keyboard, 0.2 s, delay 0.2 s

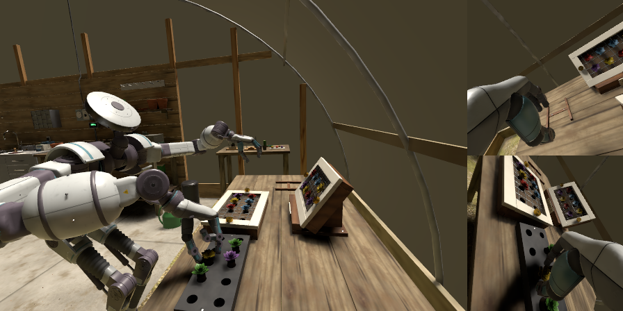R -98 382 573, 18 94 -29, 84 0 54, 24, tips 21 27 153, 22 89 155, 9 54 86. L 96 248 1265, 34 94 -2, -94 34 4, 50, tips 21 -23 154, 33 -93 154, 9 -93 154. Base. Camera 445, -1 18 98, 100 6 0

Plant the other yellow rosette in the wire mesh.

R> r30 x16
